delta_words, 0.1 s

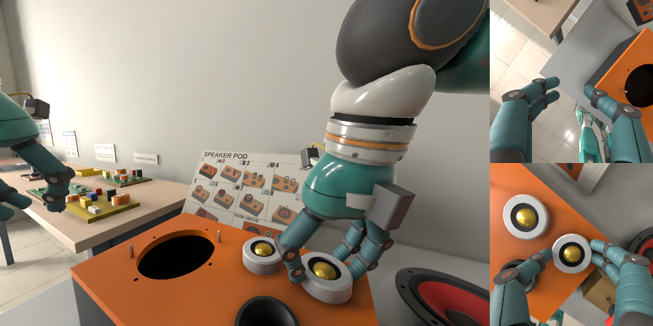R 98 156 181, -3 97 24, 97 -3 23, 55, tips 0 -37 145, 12 35 147, -12 36 147. L -297 90 217, -4 95 30, 99 0 13, 35, tips 0 27 146, 12 -25 147, -12 -25 147. Base. Camera 294, 0 15 99, 100 0 0

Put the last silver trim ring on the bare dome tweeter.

R right 0 open 6t500497500i500504500m500504500 L right 0 close 1t500500500i500499500m500500500 B500500500
